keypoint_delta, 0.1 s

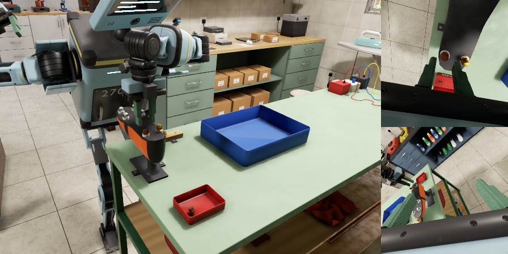R -558 172 851, 52 51 -68, -85 40 -34, 110. L -115 351 728, 0 100 -1, 82 0 57, 30. Base. Camera 1354, 2 45 89, 100 -4 0

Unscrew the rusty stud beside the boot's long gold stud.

L500504500 B500500500
